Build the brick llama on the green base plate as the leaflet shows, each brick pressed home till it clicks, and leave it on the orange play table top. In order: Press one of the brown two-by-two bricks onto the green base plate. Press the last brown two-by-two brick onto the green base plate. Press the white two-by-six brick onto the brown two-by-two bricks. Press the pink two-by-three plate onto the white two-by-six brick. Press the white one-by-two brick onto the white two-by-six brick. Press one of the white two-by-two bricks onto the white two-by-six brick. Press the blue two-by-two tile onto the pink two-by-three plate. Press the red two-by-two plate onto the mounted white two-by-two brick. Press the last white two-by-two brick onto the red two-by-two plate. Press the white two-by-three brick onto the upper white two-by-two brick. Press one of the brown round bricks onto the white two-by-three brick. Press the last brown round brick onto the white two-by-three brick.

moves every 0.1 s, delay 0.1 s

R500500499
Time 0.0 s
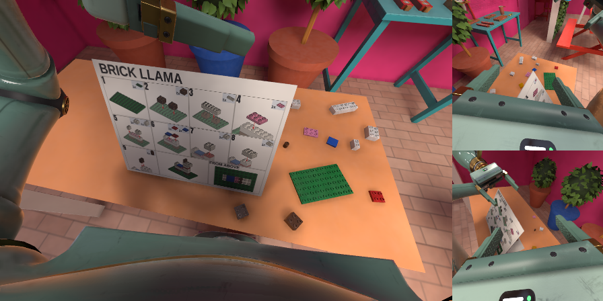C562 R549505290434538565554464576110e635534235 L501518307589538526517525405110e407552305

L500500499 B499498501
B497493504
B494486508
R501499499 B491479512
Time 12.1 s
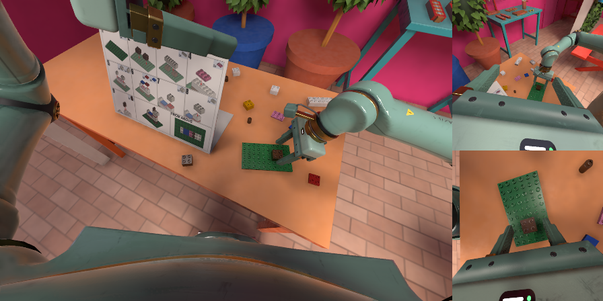C562 R537605303464593505514500599062e620557265 L494522310585541532525521406110e402554303

R447495498500531500500e460521537 L453526524491483504500
R445497497500532500500 L453527524490482505500
R446498496500532501500e444510542 L454526522491482505500e470504470
R446497496500533501500e439494543 L453526522491482505500
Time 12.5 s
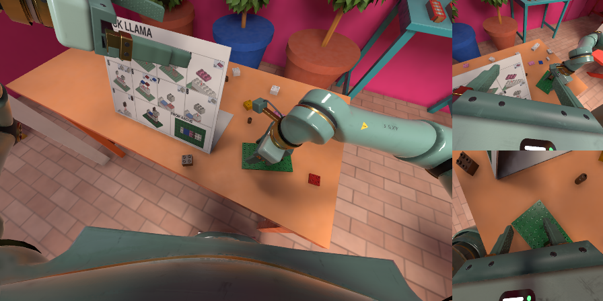C562 R512603302471593522560499580062e599564284 L472535321571553547550509414110e383558287

R446497496500533501500e432481542 L452527523491482505500
R446497496500532500500e428474536 L453526523491482505500
R447498496500531500500e424471527 L454526521491482505500
R447497495500532500500e422470517 L455525520491483504500
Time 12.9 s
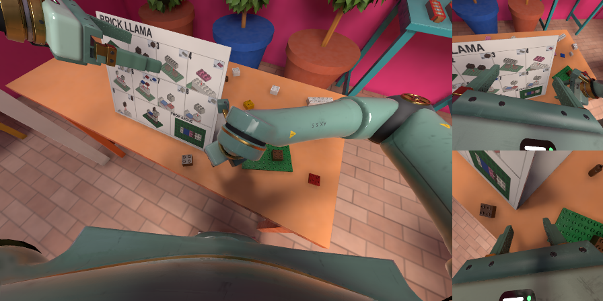C562 R489602301485593534591499542062e568554299 L452547331553564555571502430110e373557274

R448497494500532501500e424472507 L462520517493486504500
R450498494500530501500e428475498 L472515512495489503500
R463505495500522501500e447485493 L485508506497494502500
R478511496500513501500e469495493
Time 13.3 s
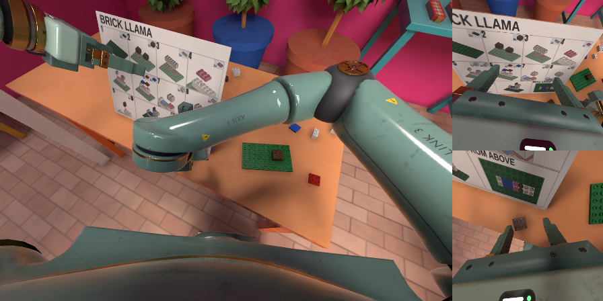C562 R471602299499593538600499505062e544545300 L440554337542570557581500441110e370556269

R491508498500506501500
hold
hold
hold
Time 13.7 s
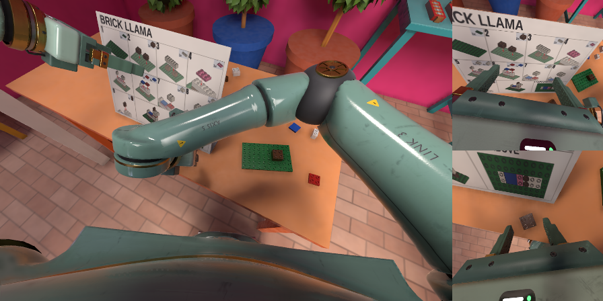C562 R467605299502593538600500496062e535544298 L439554337541571557581500442110e369555269

hold
R500500500
L501499499
hold
R501500499
hold
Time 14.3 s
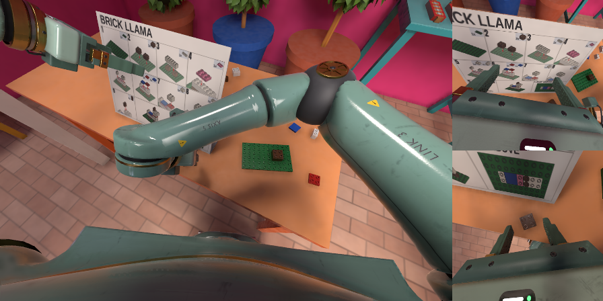C562 R467605299501593538600500497062e535544298 L440554337541571557581500441110e369555269

hold
R500504501500494500500e503497501
R500510503500488500500e506497502
R500516505500489500500e506503502
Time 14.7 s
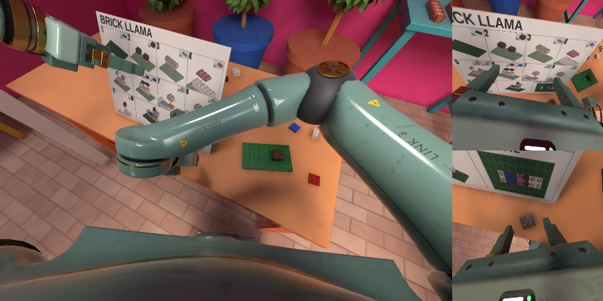C562 R467606299500593538600500500062e536544298 L440554337541571557581500441110e369555269

R499519505500493500500
R499514504
R500506502
hold
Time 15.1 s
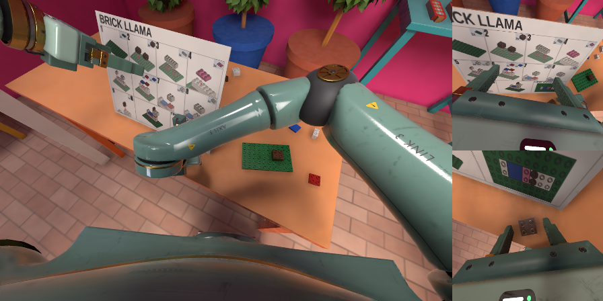C562 R467613301496593537599499512062e537546298 L440553337541571557581500441110e369555269

hold
R500499499500500500460
R500499499500500500460
R500499499500500500460
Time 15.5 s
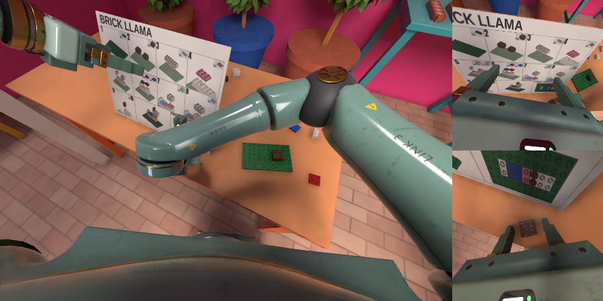C562 R467613301496593537599500511042e538546298 L440553337541571557581500441110e369555269

R500500499500500500490
R500500500500500500490
R500500500500500500490
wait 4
R502487499
R506475500
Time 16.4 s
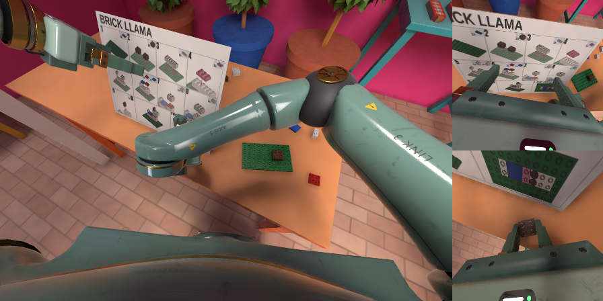C562 R467613301496593537599499511031e537546299 L440553337541571557581500441110e369555269

R520473501500501500500e519476506
R536479502500503500500e532474507 L500499499500499500500
R547488503500505500500e541481506
R552496503500505500500
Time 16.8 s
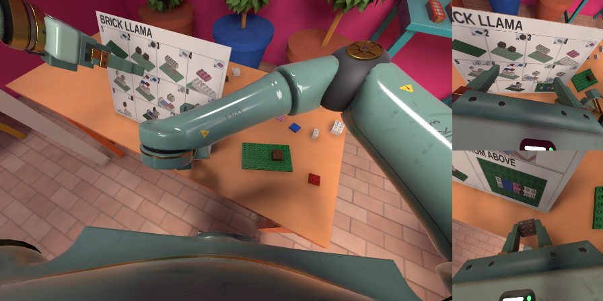C562 R475604302496593538600500510031e545538301 L439554337541571558581500442110e369555269

R553500504500505499500
R553500504500505499500
R553500504500505499500
R553500503500505499500
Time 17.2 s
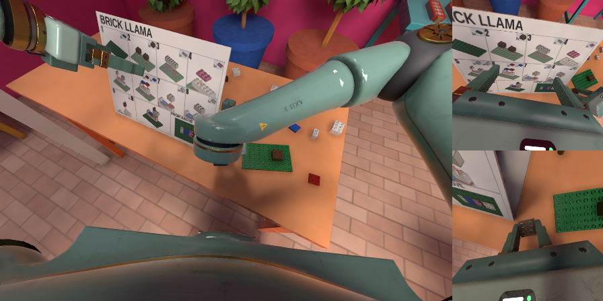C562 R497602304499593538600500503031e566535301 L439554337541571558582500442110e369555269

R553502503500505499500
R549505503500504499500
R533513502500503500500
R515519501
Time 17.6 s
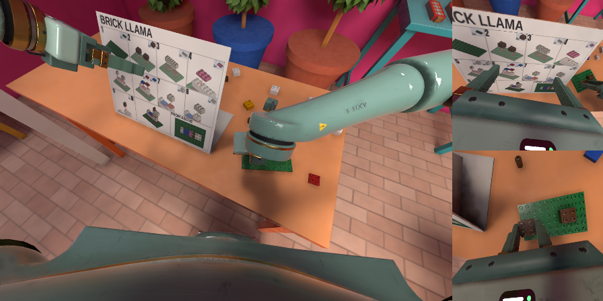C562 R520604305501593538600500496031e590535295 L439554337541571558582500442110e369555269

R505514501
L500500500
hold
hold
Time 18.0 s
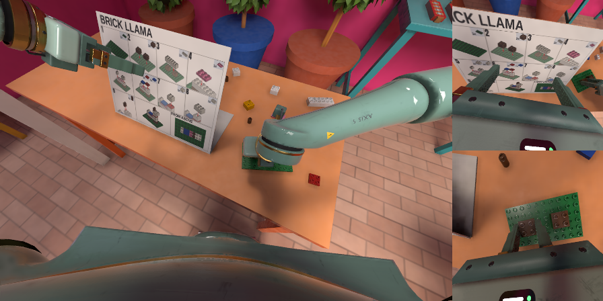C562 R523609305502593538600500495031e591537294 L440554337541571558582500442110e369555269

hold
R500502500499501499500
R501505501
R501506501
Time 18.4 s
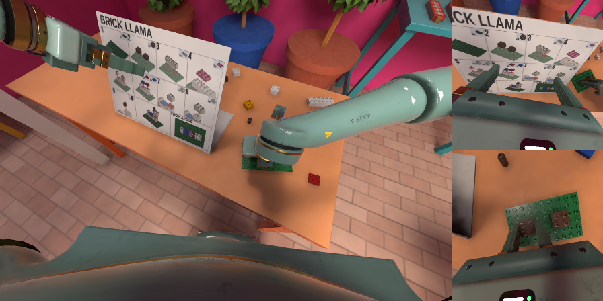C562 R523610306503593537600499494031e590537295 L440554337541571558582500442110e369555269

R501506500
R500508499
R500510499
R500509500
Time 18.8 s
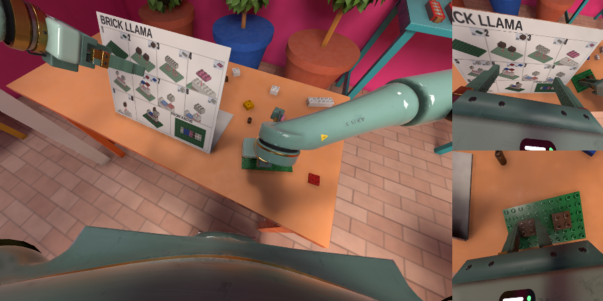C562 R523612306503593537600499494031e590539295 L440554337541571558582500442110e369555269

hold
hold
R500504499
R500501499499500500515
hold
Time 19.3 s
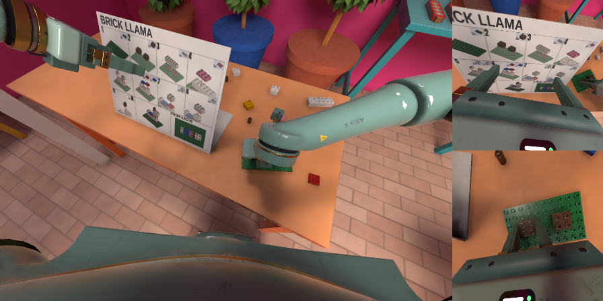C562 R523612306503593538600499494031e590539295 L440554337541571558582500442110e369555269

hold
hold
R501497500
R502485501500501500500
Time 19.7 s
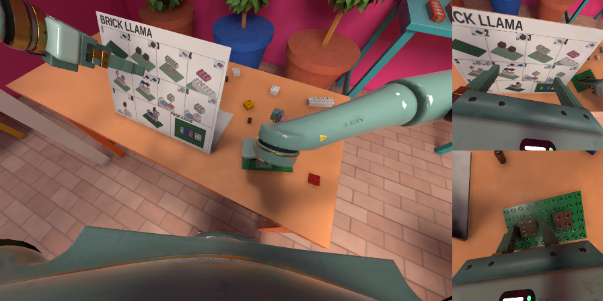C562 R523612306503593537600499494046e590539295 L440554337541571558582500442110e369555269

R505474504500503500500
R517474515500511500500
R530481527500520499516
R539490535501525499500
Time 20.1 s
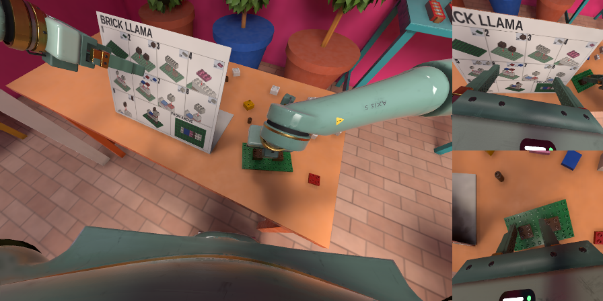C562 R528603311507593536598499482046e593534293 L440554337541571558582500442110e369555269

R542498537501527499500
R542501538501528499500
R542502537501528499500
R542503537502528499500
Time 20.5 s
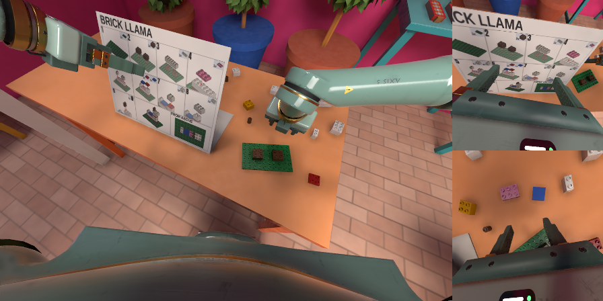C562 R548602328524592530581498441062e601534288 L440554337541571558582500442110e369555269

R542503537502528498500e500500500
R542502536501528498500
R542501537502528499500
R541502536502527499500
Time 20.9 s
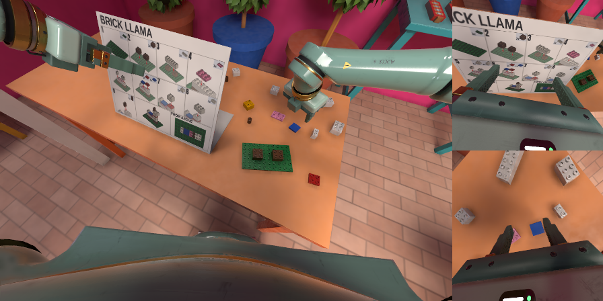C562 R564603342535591520554498416062e601534289 L440554337541571558582500442110e369555269

R541503536502528498500
R540503536501527498500
R539503536501527499500
R532502529502522499500
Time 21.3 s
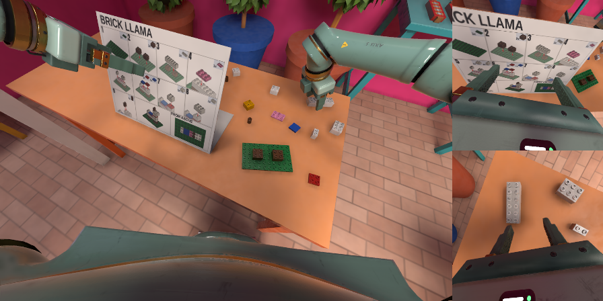C562 R582604358542591505516498401062e595537292 L440554337541571558582500442110e369555269

R523502521502516499500
R512500511501508499500
R503500504501502499500
hold
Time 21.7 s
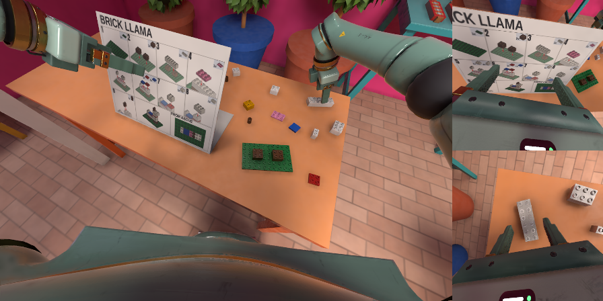C562 R590605365543590498496499400062e583541297 L440554337541571558582500442110e369555269

hold
R504507499
R507515498
R508519498500499500500
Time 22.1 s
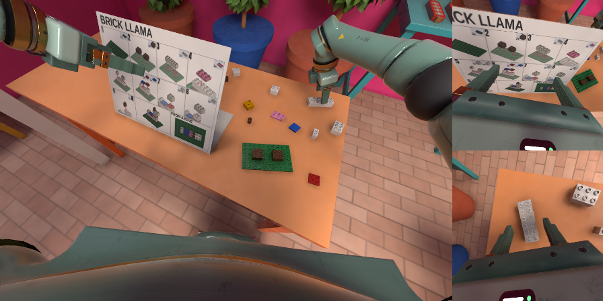C562 R591607365544590498496500400062e583541297 L440554337541571558582500442110e369555269

R506517499
R503510499
R501505500
hold
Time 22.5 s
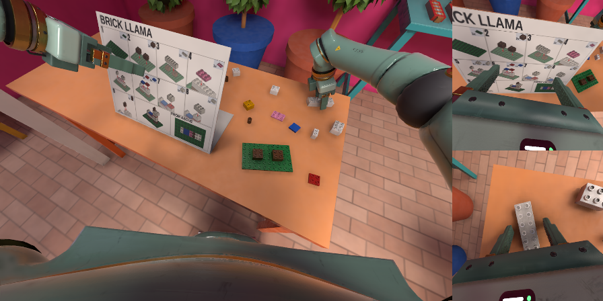C562 R593613365544590499497500400062e583546297 L440554337541571558582500442110e369555269

hold
R500499499
R500499499500500500460
R500499499500500500460
R500499500500500500460
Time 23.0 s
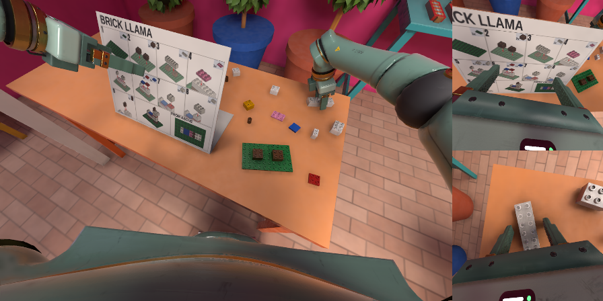C562 R593613365544590499497500400051e583546297 L440554337541571558582500442110e369555269

R500499500500500500490
R500499499500500500490
R500500499500500500490
hold
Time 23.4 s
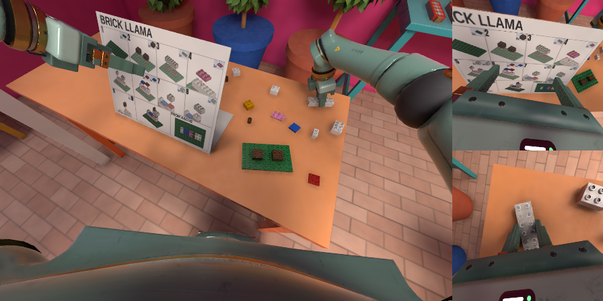C562 R593613365544590498497500400031e583546297 L440554337541571558582500442110e369555269

hold
hold
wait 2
R499485499500499500500
R497473497500496500500
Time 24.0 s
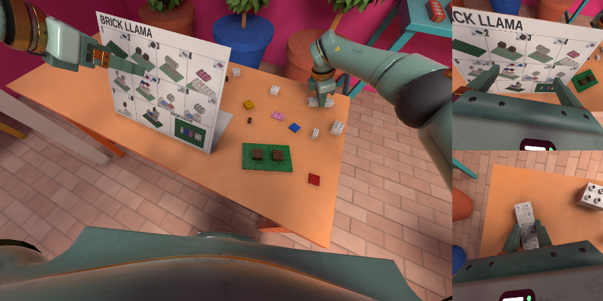C562 R593613365544590498498499400031e583546297 L440554337541571558582500442110e369555269

R491472491501485500500
R485480485500475499500
R481488482500470500500
R479494481500469500500
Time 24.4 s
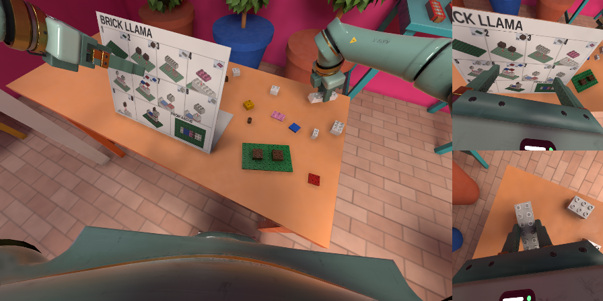C562 R588603361543590511524500403031e594538293 L440554337541571558582500442110e369555269

R479498481500469500500
R479498481500468500500
R479498482500468500500
R478498481500469500500
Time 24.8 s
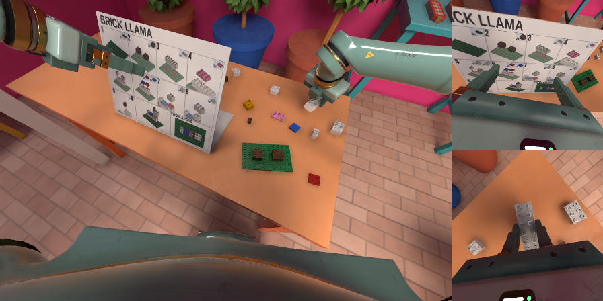C562 R579602353534590529565500424031e606535285 L440554337541571558582500442110e369555269

R477498481500469500500
R477498481500468500500
R477497480500468500500
R477497480500469500500
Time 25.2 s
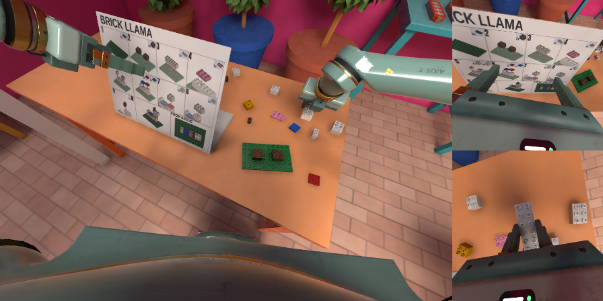C562 R568601343515590542595500467031e615534277 L440554337541571558582500442110e369555269

R477498479500469500500
R476498479500468500500
R477498479500468501500e509497488
R477498478500468501500
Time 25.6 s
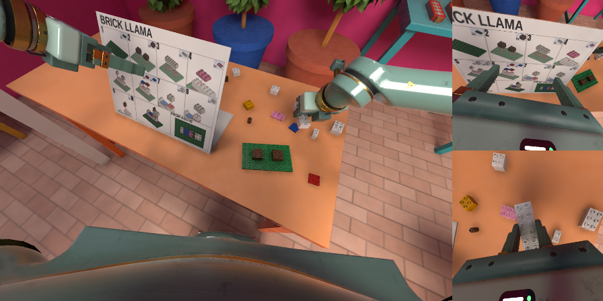C562 R559600336497590544600499508031e619534272 L440554337541571558582500442110e369555269

R477498477500469500500
R477498477500469500500
R477498477500468500500
R477498477500468500500
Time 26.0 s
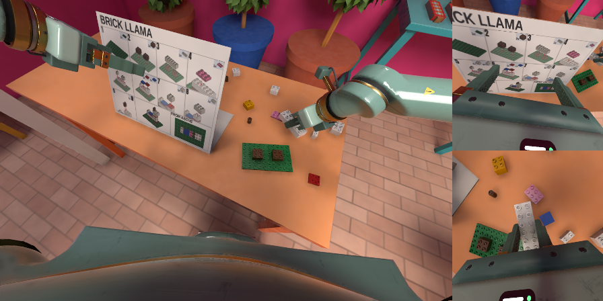C562 R549600326478590538585499552031e622533268 L440554337541571558582500442110e369555269

R477498476500469500500
R478498476500469500500e499495502
R478498475499468500500e497494505
R478498476499469500500e494496508
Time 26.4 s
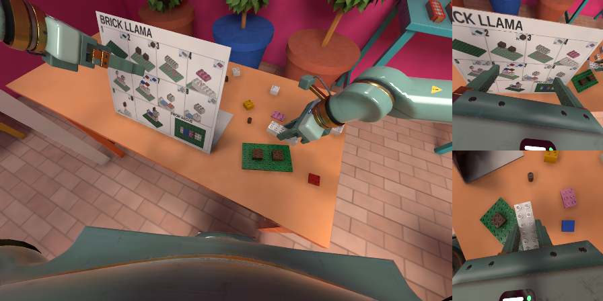C562 R540599315463590524553499585031e622532268 L440554337541571558582500442110e369555269

R479499476500469500500e492497510
R480502476500470500500
R487511483499479500500
R493519492499490500500
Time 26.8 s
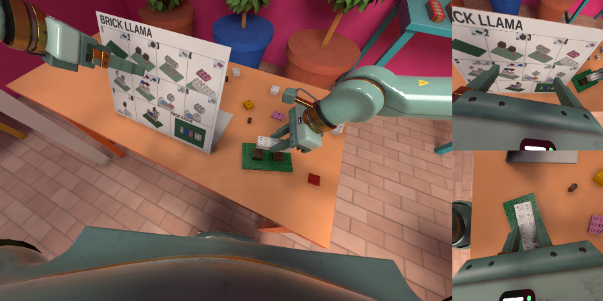C562 R531601305457590504509500600031e618532273 L440554337541571558582500442110e369555269

R498514497500496501500
R500505499
hold
hold
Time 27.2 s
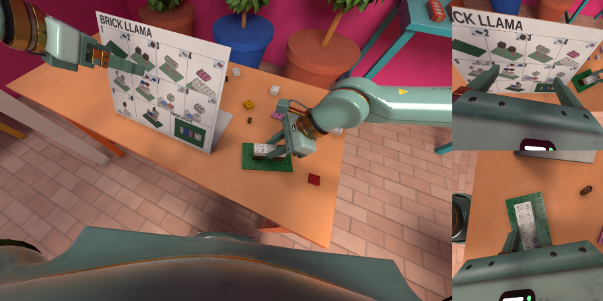C562 R530604304456590502505500600031e617534274 L440554337541571558582500442110e369555269

hold
R500502499500501499500
R500505499499501498500
R500506499
R500506500500500499500
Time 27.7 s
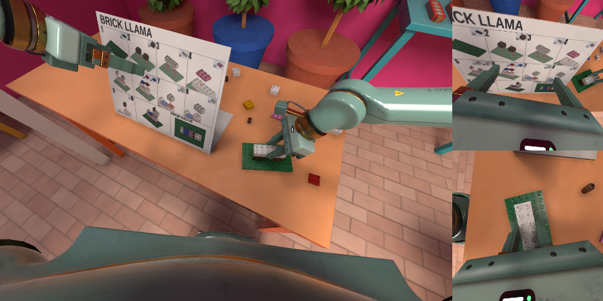C562 R530606304457590502506501600031e617534275 L440554337541571558582500442110e369555269

R500507499
R500509499
R500512499
R500514499
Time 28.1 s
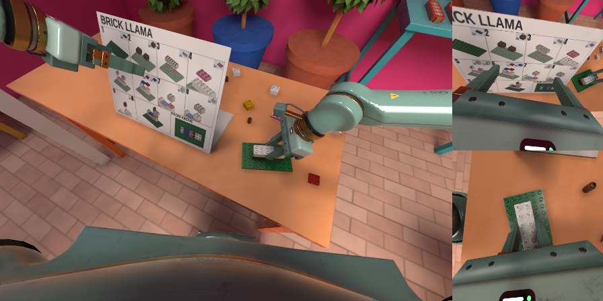C562 R530607305457590503506500600031e617535275 L440554337541571558582500442110e369555269

hold
hold
hold
R500505499
R500501499499500499515
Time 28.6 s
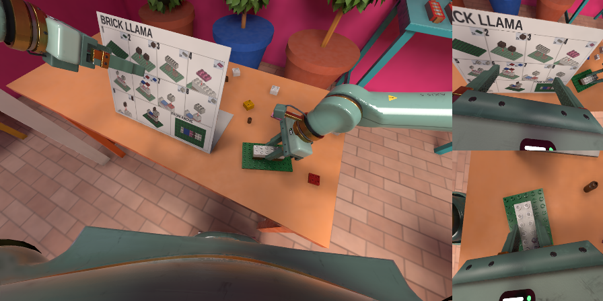C562 R530608305457590503506500600031e617536275 L440554337541571558582500442110e369555269

R500500499
hold
hold
R500497500
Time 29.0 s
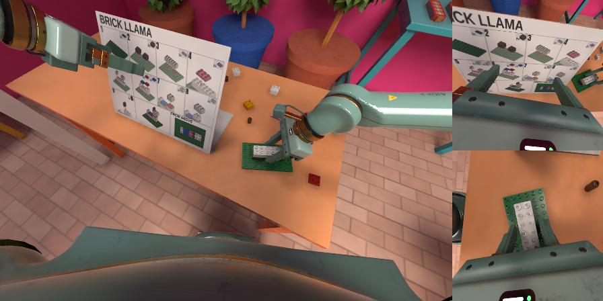C562 R530608304458591502506501600046e617536275 L440553337541571558582500442110e369555269

R500487500
R501476503500501500516
R506471514500505500500
R512473528500510500500e501484497
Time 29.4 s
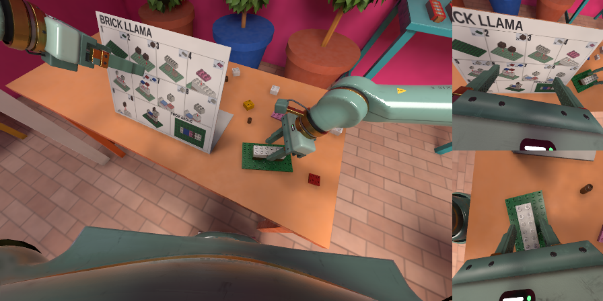C562 R530603305458591502506500600061e617533274 L440553337541571558582500442110e369555269

R517488539500513500500
R519503545500515499500
R520511547500516499500
R520513548500516500500
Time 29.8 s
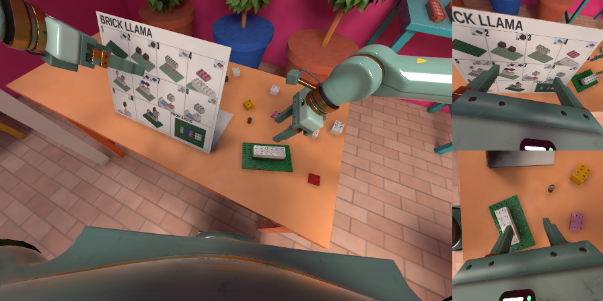C562 R537597320460591509524501597062e617530274 L440554337541571558582500442110e369555269

R520513547500516500500
R520513546501515499500
R516510537501513499500
R511508527501510499500
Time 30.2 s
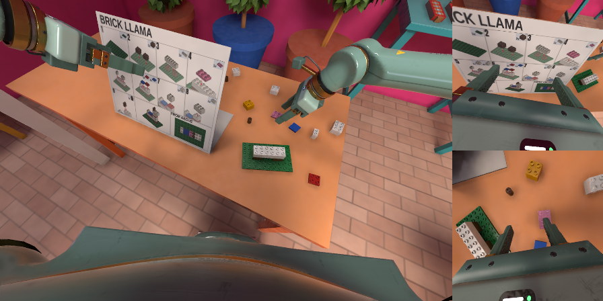C562 R546604342464591519548501588062e612534280 L440554337541571558582500442110e369555269

R506504514
hold
hold
hold
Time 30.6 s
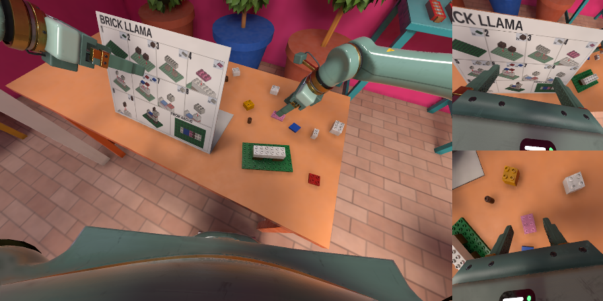C562 R548605348466591521553500585062e611535281 L440554337541571558582500442110e369555269

R499509500500499500500
R499519500500498500500
R497522500500498500500
R496518501
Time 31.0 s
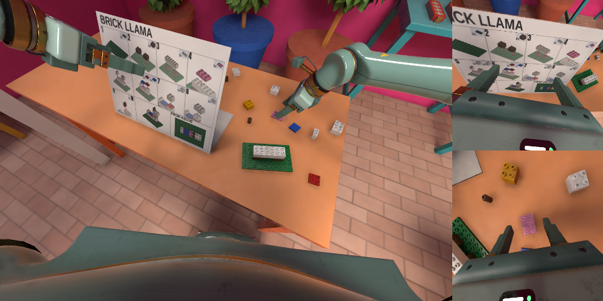C562 R548609348465592521552500586062e610537282 L440554337541571558582500442110e369555269

R497511501
R499505500
hold
R500500500
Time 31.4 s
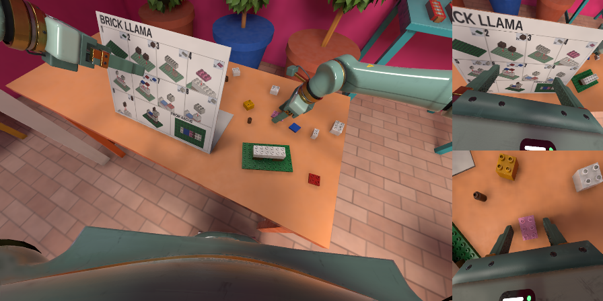C562 R547615348465591520551500586062e608540283 L440554337541571558582500442110e369555269

R500500500500500500460
R500499500500500500460
R500499499500500500460
R500499499500500500469
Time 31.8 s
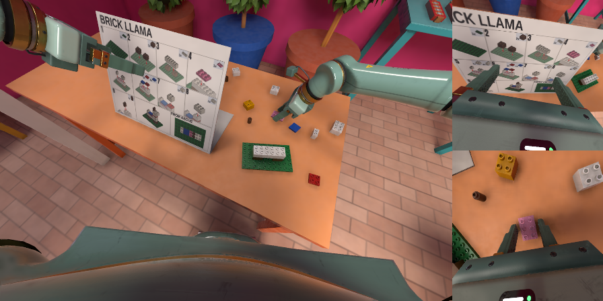C562 R547615348465592520551500586031e608540283 L440554337541571558582500442110e369555269

hold
hold
R500486498e502490499
R498473494501498500500e505483496
